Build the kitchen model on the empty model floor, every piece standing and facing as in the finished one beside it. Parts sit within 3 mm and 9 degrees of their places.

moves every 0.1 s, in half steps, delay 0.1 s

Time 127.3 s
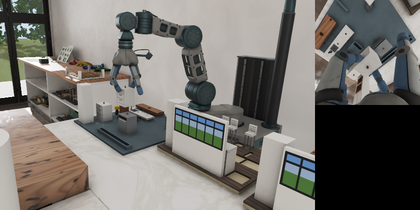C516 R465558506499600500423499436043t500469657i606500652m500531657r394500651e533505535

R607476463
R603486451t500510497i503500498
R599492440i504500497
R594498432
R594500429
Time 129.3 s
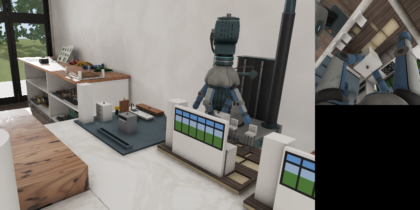C516 R550566450500600500423500436043t500469657i609500650m500531657r399500655e568503520

R505552496
R501536498
R500518500
hold
hold
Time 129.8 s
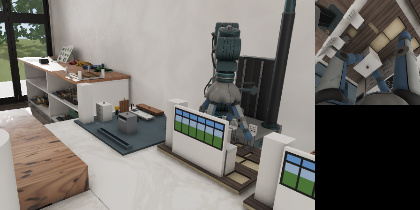C516 R552578448500600500423500436043t500469657i609500650m500531657r399500655e568503518

R499498502
hold
hold
R502500501
R502504501
R500508500
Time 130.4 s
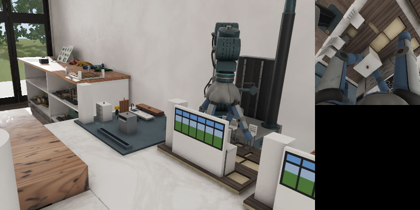C516 R552578448500600500423500436043t500469657i609500650m500531657r399500655e568503519

R500508500
R500506500
R500504500
R500504500
hold
